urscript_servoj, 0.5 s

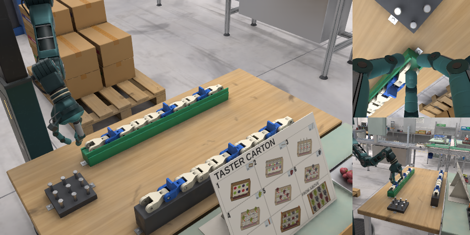R joints 111 51 74 18 -89 156, -93 -556 169, 0 1 -100, -16 99 1, 21, tips 0 -20 152, 16 9 151, -16 9 151. Torso joints 686. Base. Camera -378 -1499 921, 48 64 -59, 78 -62 -4
servoj([1.9316, 0.8852, 1.2884, 0.3225, -1.5548, 2.7219])
rq_move(219)
set_thumb([0.000, -0.020, 0.152])
set_index([0.016, 0.009, 0.151])
set_middle([-0.016, 0.009, 0.151])
set_torso([0.686])
set_base([0.000, 0.000, 0.0000])

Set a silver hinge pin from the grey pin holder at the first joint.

servoj([1.9619, 0.9783, 1.1541, 0.2742, -1.4850, 2.7717])
rq_move(210)
set_thumb([0.000, -0.021, 0.152])
set_index([0.018, 0.011, 0.152])
set_middle([-0.018, 0.011, 0.152])
set_base([0.000, 0.000, 0.0001])
